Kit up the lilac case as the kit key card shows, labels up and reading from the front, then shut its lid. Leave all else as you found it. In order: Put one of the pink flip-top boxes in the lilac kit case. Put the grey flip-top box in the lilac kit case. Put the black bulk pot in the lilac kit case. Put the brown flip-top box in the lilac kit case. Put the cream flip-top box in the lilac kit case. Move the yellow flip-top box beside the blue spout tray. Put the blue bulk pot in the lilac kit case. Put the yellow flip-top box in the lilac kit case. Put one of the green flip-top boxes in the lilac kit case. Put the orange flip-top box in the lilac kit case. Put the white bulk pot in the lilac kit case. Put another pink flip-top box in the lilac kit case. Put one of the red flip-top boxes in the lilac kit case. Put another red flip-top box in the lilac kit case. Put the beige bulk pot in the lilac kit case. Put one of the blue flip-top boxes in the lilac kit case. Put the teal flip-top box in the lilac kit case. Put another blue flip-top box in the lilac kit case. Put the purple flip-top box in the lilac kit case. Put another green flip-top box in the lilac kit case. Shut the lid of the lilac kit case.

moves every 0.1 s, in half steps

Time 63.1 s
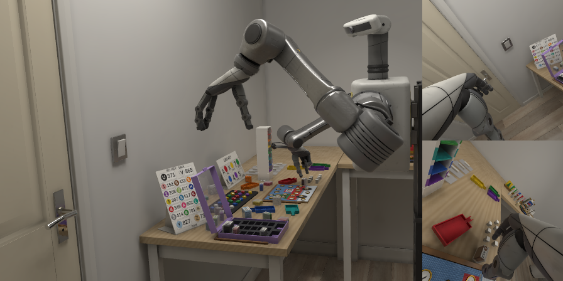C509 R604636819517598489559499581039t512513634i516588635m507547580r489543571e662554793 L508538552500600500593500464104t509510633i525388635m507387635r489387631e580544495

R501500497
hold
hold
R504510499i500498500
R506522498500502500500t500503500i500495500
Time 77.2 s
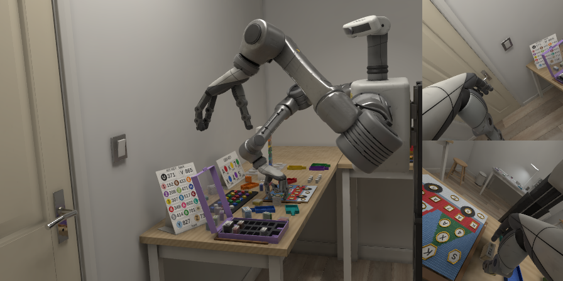C509 R562643746500600500592500460029t513520634i516583636m507547580r489544571e598540782 L508538551500600500593500464104t509510633i525388635m507387635r489387631e580544495

R503506501
hold
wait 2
Rt501504500i500496500
Rt501506500i500494500
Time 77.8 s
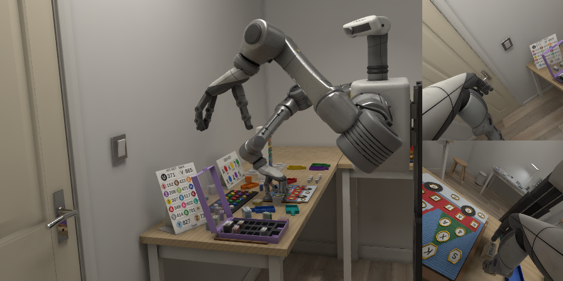C509 R562644745500600500592500460028t514520634i516582636m507547580r489544571e598541782 L508538551500600500593500464104t509510633i525388635m507387635r489387631e580544495

Ri500494500
Rt501504500i500494500
Rt501503500i500495499
Rt501503500
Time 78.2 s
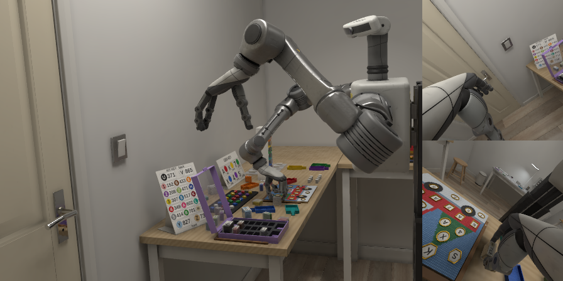C509 R562644745500600500592500460019t514526634i516575636m507547580r489544571e598541782 L508538551500600500593500464104t509510633i525388635m507387635r489387631e580544495

Rt500502500i500496499
Rt500507499i501492499m500500498r500500498
Rt501512497i502487497m500500496r500500497
Rt501512497r500500497
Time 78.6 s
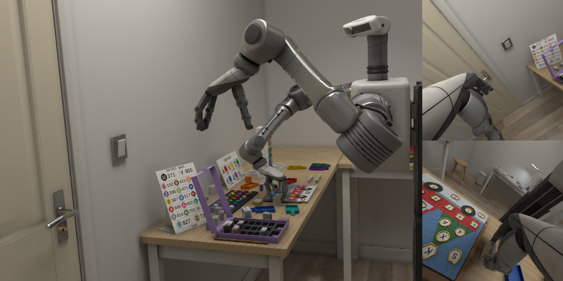C509 R562644745500600500592500460018t515526634i517573635m507547578r489544569e598541782 L508538551500600500593500464104t509510633i525388635m507387635r489387631e580544495

R502494499t501513497i501487497m500500497r500500497
R502486499t501513497m500500497r500500497e495486497
R503474501t501513497m500500497r500500497
R503466501t501513497m500500497r500500497
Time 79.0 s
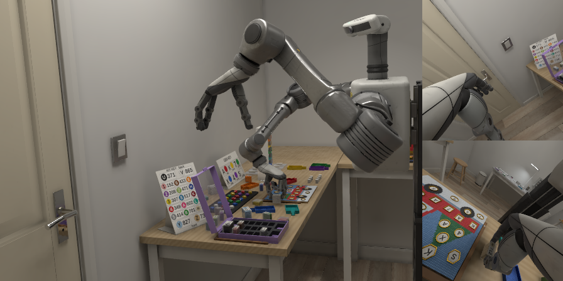C509 R561641745500600500592500460017t515527634i516573635m507547574r489544566e598538782 L508538551500600500593500464104t509510633i525388635m507387635r489387631e580544495

R504472501t501513497m500500497r500501497
R503484501t501512497m500500497r500501497
Rt501512497m500500497r500501497
Rt501512497m500501497r500501498
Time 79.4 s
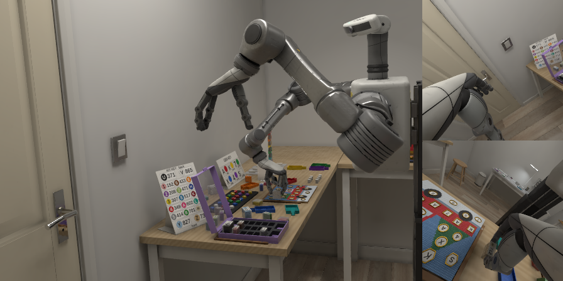C509 R562637745500600500592500460017t515527634i516573635m507547570r489545562e599536783 L508538551500600500593500464104t509510633i525388635m507387635r489387631e580544495

Rt501512497
R503490491503506501500t501513497r500502499
R504472473506516506500t501513497m500501499
R502464449512528511500t501513497
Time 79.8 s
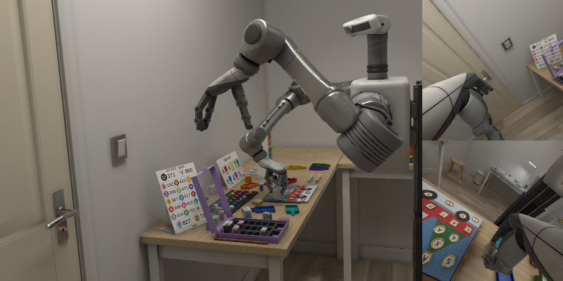C509 R562635743498600502589503455018t515527634i516573635m507548568r489547560e600534783 L508538552500600500593500464104t509510633i525388635m507387635r489387631e580544495

R500472424515542514500t500513497e499472498
R497482408517552513500t500513497e484476489
R494490397514556512500t500513497
R492496393512558511500t500513497
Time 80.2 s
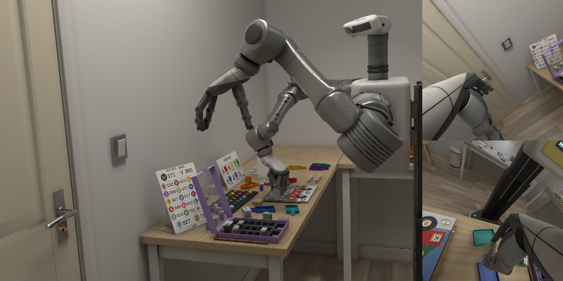C509 R560631725492598517568518429018t515527634i516573635m507549568r489547560e597529781 L508539551500600500593500464104t509510633i525388635m507387635r489387631e580544495

R488498392510562511500t500513497
R485500391504562511500t500513497
R483500392500560513500t500513497
R482502394496558514500t500513497
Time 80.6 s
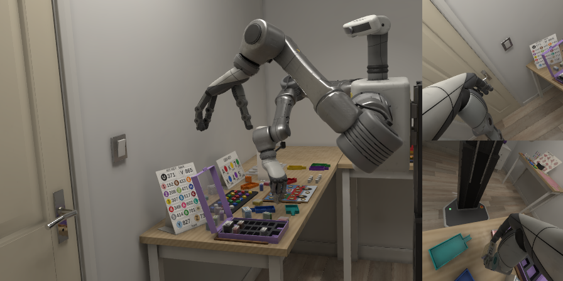C509 R557630705494596526534526410018t515527634i516573635m507549568r489547560e588531776 L508538551500600500593500464104t509510633i525388635m507387635r489387631e580544495

R481502399492558515500t500513497
R481504403490558520500t500513497
R479504410489554523500t500513497
R480506420489548525500t500513497
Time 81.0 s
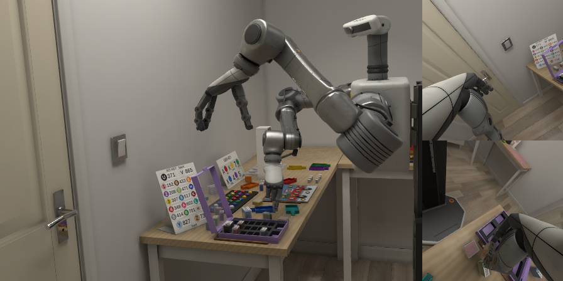C509 R552631682493597524486523404018t515527634i516573635m507549568r489547560e584547772 L508538551500600500593500464104t509510633i525388635m507387635r489387631e580544495

R483506434489542525500t500513497
R484514452492532521500t500513497
R491524471494522515500t500513497
R496524487497512509500t500513497
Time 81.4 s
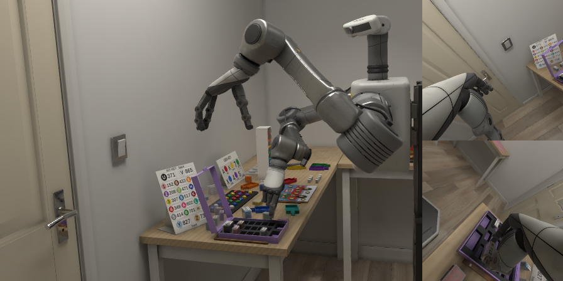C509 R548634671486597522461515409018t515527634i516573635m507549568r489547560e584567767 L508538551500600500593500464104t509510633i525388635m507387635r489387631e580544495

R501514496t500513497
Rt500513497
Rt499513497
Rt499513497
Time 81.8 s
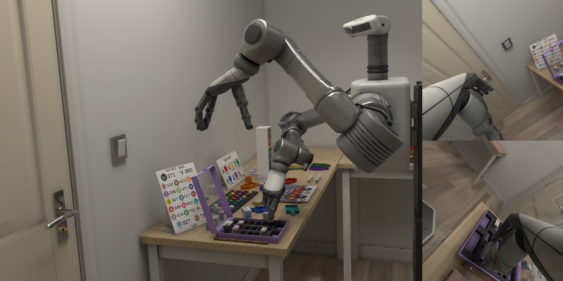C509 R548636670485596522459514410018t515527634i516573635m507549568r489547560e585570767 L508538551500600500593500464104t509510633i525388635m507387635r489387631e580544495

R501502502t499513497
R501510502t499513497
R501514502t499513497
R503512503t499513497
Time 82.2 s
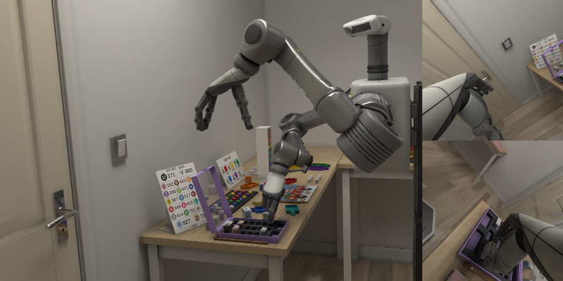C509 R547638670485596522459514410018t515527634i516573635m507549568r489547560e586572767 L508538551500600500593500464104t509510633i525388635m507387635r489387631e580544495

R503510503t499513497
R503508501t499513497i502487497
R503504497t499513497
R506500492t499513497
